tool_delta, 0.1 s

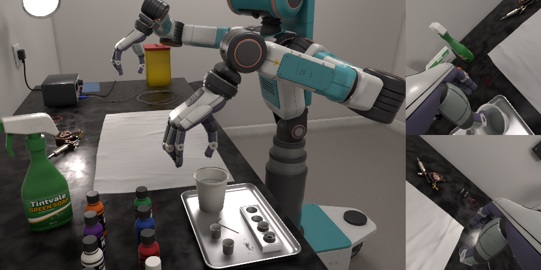R -249 267 1207, 3 100 1, -98 3 -21, 49, tips 15 14 122, 21 77 123, 4 78 123, -12 78 120, -28 84 106. L -22 306 636, 7 100 2, 98 -8 19, 46, tips 15 -15 122, 21 -78 123, 4 -75 123, -13 -77 120, -27 -77 107. Camera 430, 0 39 92, 100 0 0

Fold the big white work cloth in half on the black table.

R496479519502500500489t500506500i500495500m500495500r500495500l500494502 L531486500501500501489t500493500i500505500m500505500r500505500l500506501
